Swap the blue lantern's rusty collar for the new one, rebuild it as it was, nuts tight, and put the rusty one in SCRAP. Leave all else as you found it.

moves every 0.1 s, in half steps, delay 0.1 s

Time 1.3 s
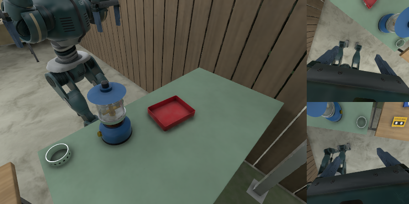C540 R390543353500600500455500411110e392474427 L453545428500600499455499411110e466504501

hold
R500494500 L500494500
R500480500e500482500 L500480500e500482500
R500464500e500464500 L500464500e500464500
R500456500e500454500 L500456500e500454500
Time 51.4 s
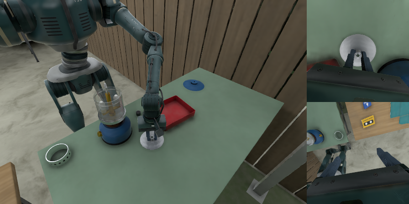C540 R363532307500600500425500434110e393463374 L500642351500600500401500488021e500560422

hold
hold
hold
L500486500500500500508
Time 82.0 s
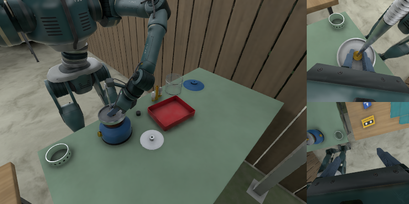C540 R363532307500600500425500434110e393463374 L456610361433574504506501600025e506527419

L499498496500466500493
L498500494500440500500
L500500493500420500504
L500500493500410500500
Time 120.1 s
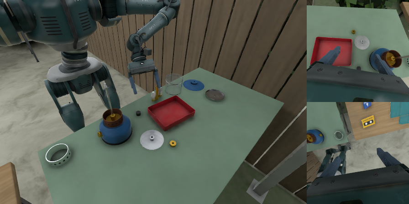C540 R363532307500600500425500434110e393463374 L492598382525574438407500462102e524533470

L375524444500528500500e478534378
L383538448500524500500e465546384
L407546463500518500500e468546414
L443544478498512501500e475536451
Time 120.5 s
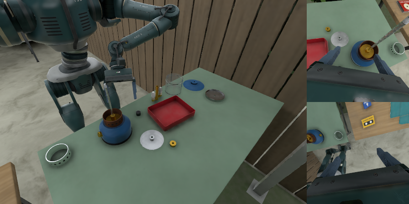C540 R363533307500600500425500434110e393463374 L466604370512574434402500482102e519540445

L476532491
L493516498500504500500
L500504500500502500500
hold
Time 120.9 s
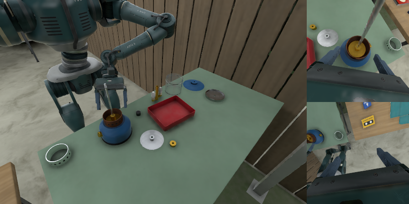C540 R363532307500600500425500434110e393463374 L458611367508574433401499487102e515545438

hold
L502504486
L504510472
L504520462
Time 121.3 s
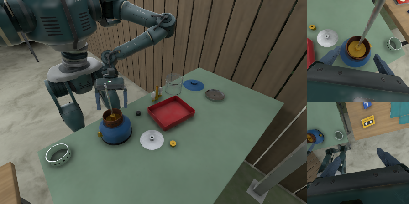C540 R363532307500600500425500434110e393463374 L458611366508574433401499488102e515545437

L505528461
L505530474
L501524492500500500472
L500514500
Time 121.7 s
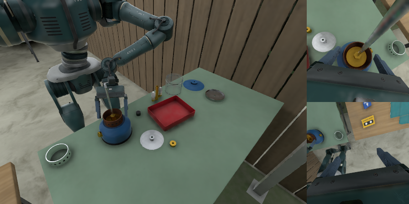C540 R363533307500600500425500434110e393463374 L459615359508574433401499488102e513548434

hold
hold
hold
hold
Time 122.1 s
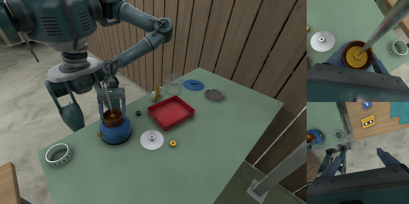C540 R363532307500600500425500434110e393463374 L459618359508574433401499488081e513550434

L500498500
L500482500500500500492e502484496
L500458500e506466495
L500426500e510446497
L500402500e511436502
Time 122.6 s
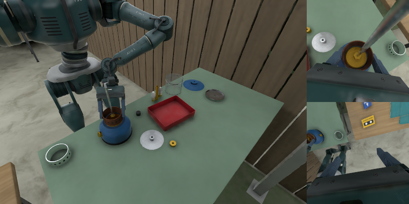C540 R363533307500600500425500434110e393463374 L459616359508574433401499488080e513546433

L500388500e511426504
L500388500e509422506
L500388500e504422509
L502390499e502422513
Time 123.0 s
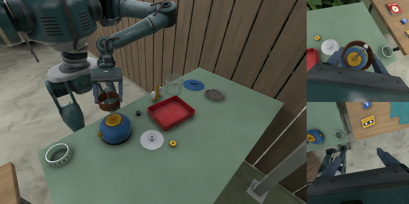C540 R363533307500600500425500434110e393463374 L459595359508574433401499488080e515531434

L500394500
L504404502
L527432512
L555460523
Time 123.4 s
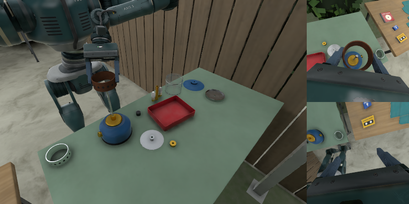C540 R363533307500600500425500434110e393463374 L459570359508574433401499488080e516516438

L589486538
L615504549e531516634
L624518554e521522644
L625526556
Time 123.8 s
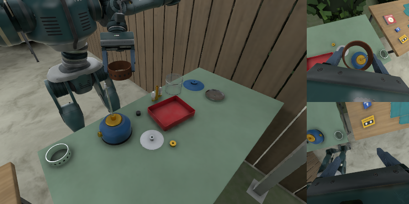C540 R363533307500600500425500434110e393463374 L473564365507574433401499488080e522516459

L622534556
L622540556
L621542554
L618546554
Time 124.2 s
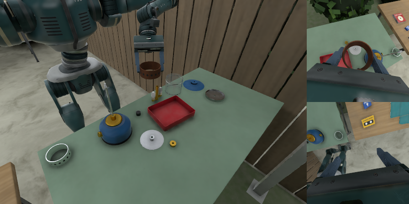C540 R363532307500600500425500434110e393463374 L499571377507574433401499488080e521524486

L617552552
L614558552e481514544
L611562551e487512530
L610566550e494512515
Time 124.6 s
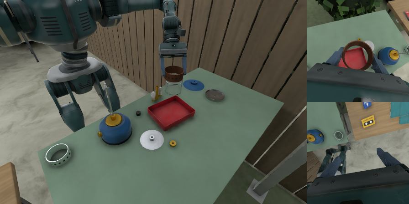C540 R363532307500600500425500434110e393463374 L527583390507574433401499488080e517528500

L606574548
L601580544
L594592542
L586598538
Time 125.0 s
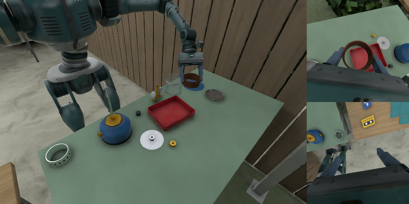C540 R363532307500600500425500434110e393463374 L547596399507574433401499488080e517532501

L575608533
L560614527
L540616517
L522608509
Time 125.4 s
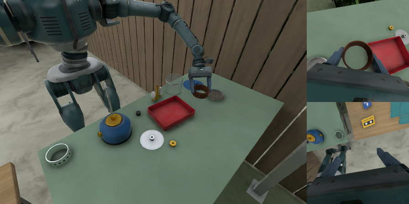C540 R363532307500600500425500434110e393463374 L566620407508574433401499488080e519542493

L507582502e490564470
L500550500e489546486
L500522500
hold
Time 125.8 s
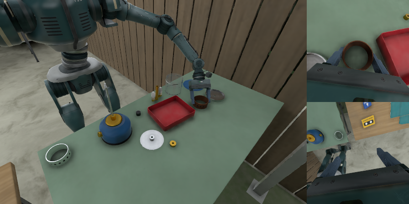C540 R363533307500600500425500434110e393463374 L569638408508574433401500488080e517556486

hold
hold
L499502498500500500510
L499502498500500500508
hold
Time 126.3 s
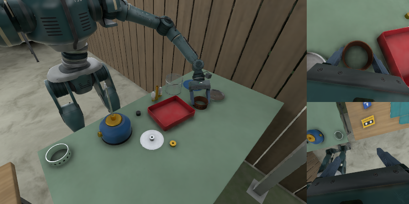C540 R363532307500600500425500434110e393463374 L569639408508574433401500488080e517557486

hold
L500480500500500500508
L500448500
L493414498500500500514
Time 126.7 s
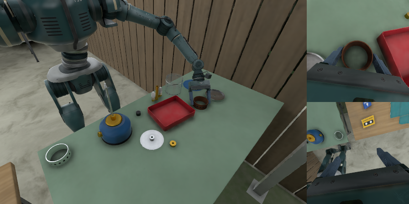C540 R363533307500600500425500434110e393463374 L569639408508574433401500488088e517556486

L481390492
L464382482
L444386472
L428396464500502500500
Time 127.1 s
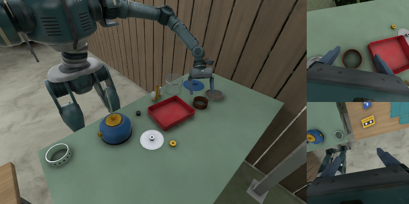C540 R363532307500600500425500434110e393463374 L565616406508574433401500488102e518543495

L417404460e495456524
L409414456501502502500e495468516
L404420452e499478506
L400428450
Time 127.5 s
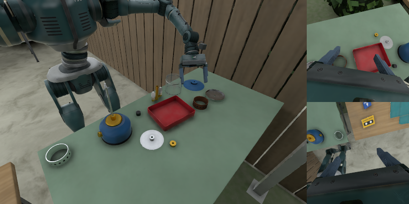C540 R363532307500600500425500434110e393463374 L550598400508574433401500489102e516534501

L396432448498502501500
L393438448
L393444448
L389450446501502502500
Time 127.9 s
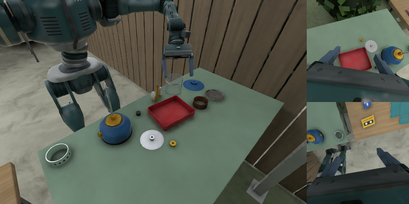C540 R363533307500600500425500434110e393463374 L526581388507574433401500490102e518531499

L388456444e521482429
L387458443500502500500
L385464444
L382470444498502501500
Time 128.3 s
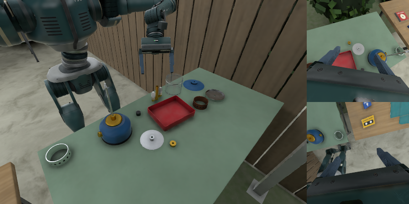C540 R363533307500600500425500434110e393463374 L505572378506574434400500491102e522528484

L381476442e502482376
L383482441500502500500e492478370
L381490442e476480362
L381498442501502502500
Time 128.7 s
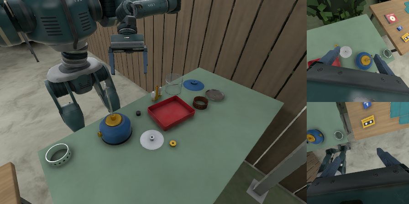C540 R363533307500600500425500434110e393463374 L477566364505574433400500492102e523525458

L381504442500504503500
L381514442
L382524444e426506378
L383536445500502500500
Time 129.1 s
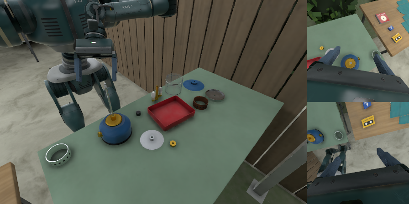C540 R363532307500600500425499434110e393464375 L452567352504574433400499494102e513524430

L387548447
L394564450500504500500
L404576452e414544432
L414590459
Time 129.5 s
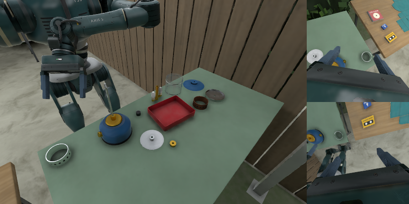C540 R363533307500600500425500434110e393463374 L429577340503575434400500495102e494530408

L426604465
L440616473
L453622478500502500500e442568486
L468626484500504500500e449568496
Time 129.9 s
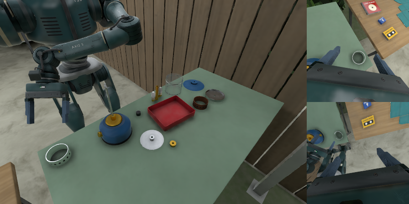C540 R363533307500600500425500434110e393463374 L412598332503575434400499495102e478543399

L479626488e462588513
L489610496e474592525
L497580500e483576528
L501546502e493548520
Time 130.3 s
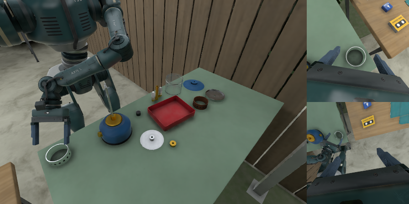C540 R363533307500600500425500434110e393463374 L407621329502575434400500496102e468560401

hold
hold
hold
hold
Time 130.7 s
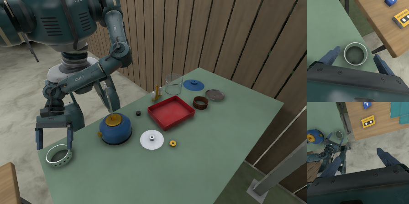C540 R363533307500600500425500434110e393463374 L407629329502575434400500497102e467566403

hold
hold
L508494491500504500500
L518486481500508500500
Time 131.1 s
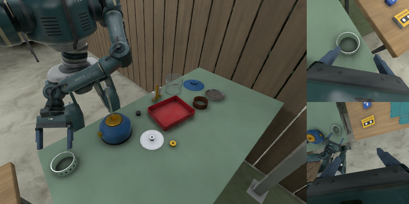C540 R363532307500600500425500434110e393463374 L407629329502575434400500497102e467566403

L535482466500514500500
L543486457498522501500
L539504463498520501500
L524528475500516500500
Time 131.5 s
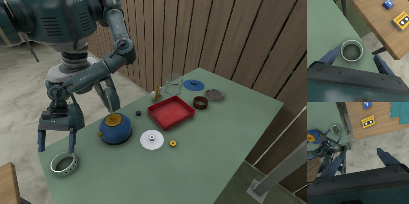C540 R363533307500600500425500434110e393463374 L413626323495575434400499507102e473562403

L507550482e483514500
L499560486e468524501
L498554491e470526503
L500540497500500500471
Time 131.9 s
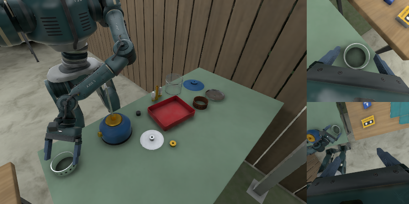C540 R363532307500600500425500434110e393463374 L416634318490575434401499514102e470564403

L500520500
hold
hold
L500500500
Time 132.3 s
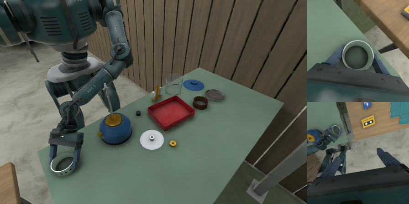C540 R363533307500600500425500434110e393463374 L416640318490574434401499514083e468567404

hold
L500498500500500500492
L500486500
L501466502
L506428505500498500500
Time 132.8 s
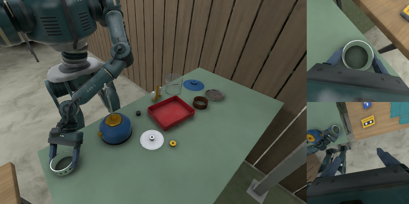C540 R363533307500600500425500434110e393463374 L416638318490575434401499514080e468567404

L514394512500494500500e552442493
L527376522500492500500e563428497
L538372534500490500500e572426509
L547374542500490500500e569428515
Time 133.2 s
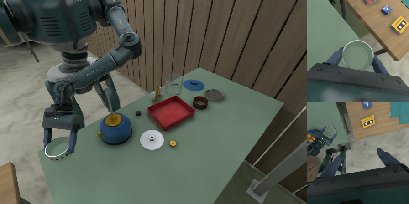C540 R363532307500600500425500434110e393463374 L420616322493574434401499510080e478556403

L555380549500488500500e568430524
L561384554500488500500e568434534
L565388559500486500500e567436542
L568392564500486500500e566436551
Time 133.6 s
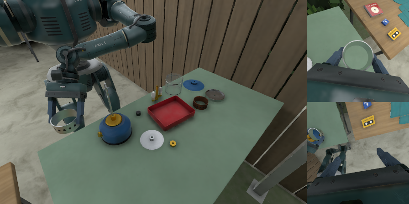C540 R363533307500600500425500434110e393463374 L432590333498574433400499502080e493541408

L571398567500488500500e563436557
L576406571500488500500e564440572
L579416575502488499500e561446581
L577442572502490499500e553464583
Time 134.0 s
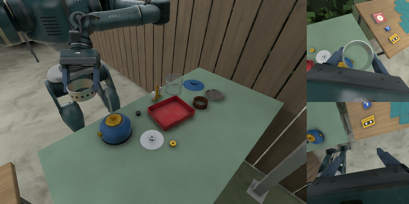C540 R363532307500600500425500434110e393463374 L444572345503574433400499494080e507528421

L568474564500492500500e547488582
L544508542e531506557
L523528520
L508524507502498499500
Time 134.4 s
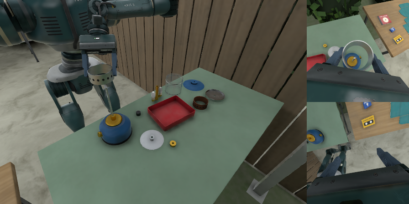C540 R363532307500600500425500434110e393463374 L458566359507574433401499489080e516524437

hold
hold
hold
L499518498
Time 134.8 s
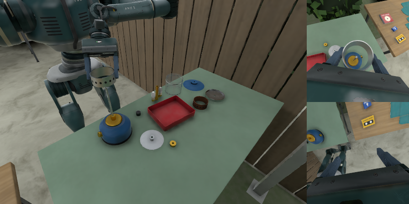C540 R363533307500600500425500434110e393463374 L459568359508574433401500488080e517526437

L499538498
L499566498
L500586500
L500596500e498556501
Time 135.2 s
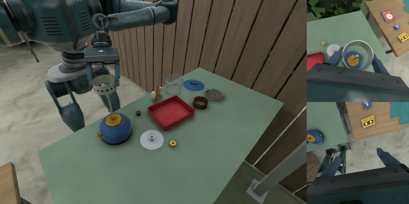C540 R363532307500600500425500434110e393463374 L459578359508574433401500488080e517531437

L500598500
L500598500
L500598500
L500594500e489554506
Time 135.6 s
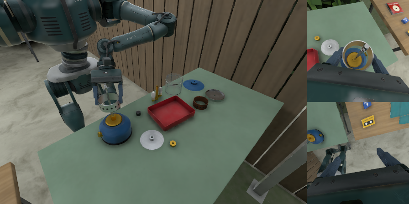C540 R363533307500600500425500434110e393463374 L459599358508574433401500488080e515544437

L500586503e489546506
L500564503e491534504
L498542501
L500526500
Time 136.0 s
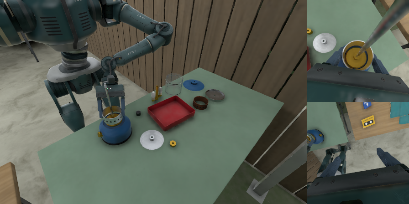C540 R363532307500600500425500434110e393463374 L459614359508574433401500488080e513554438

L500520500
L501510502
hold
hold
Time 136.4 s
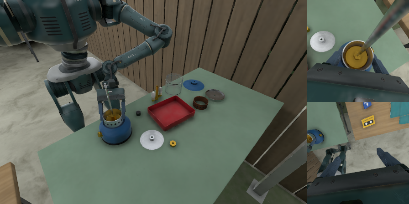C540 R363533307500600500425500434110e393463374 L459618359508574433401500488080e512557438

hold
L502500499500500500510
L502500499500500500508
hold
hold
